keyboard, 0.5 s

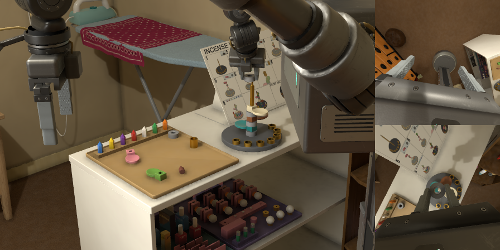R 184 671 1911, 13 83 54, 97 0 -23, 36. L -220 387 907, 0 100 0, 2 0 100, 110. Camera 1688, -1 40 92, 100 3 0

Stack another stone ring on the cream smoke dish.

R> d5 f33 w6 x10
